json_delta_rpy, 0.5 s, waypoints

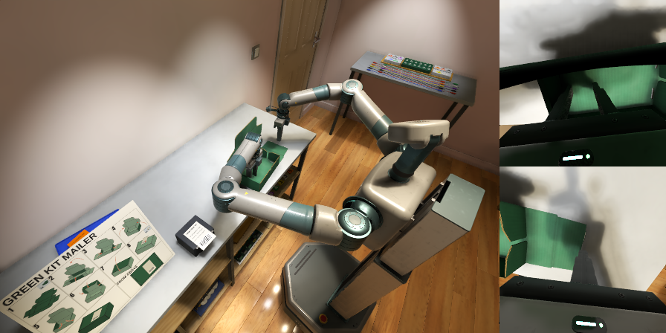R 694 -197 905, -2 0 -100, 33 -94 -1, 0. L 607 129 875, -2 -1 -100, 26 -96 0, 50. Base. Camera 53 751 1845, 46 -50 -73, -71 -71 4

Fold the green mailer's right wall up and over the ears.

{"right": {"position": {"x": 4.1, "y": -10.6, "z": -26.1}, "rotation": {"roll": -0.2, "pitch": -0.4, "yaw": 1.5}}, "left": {"position": {"x": 0.3, "y": -0.8, "z": -13.1}, "rotation": {"roll": -0.3, "pitch": 0.6, "yaw": 0.0}}, "base": {"forward": 0.1, "left": -0.1, "turn_left": 0.0}}
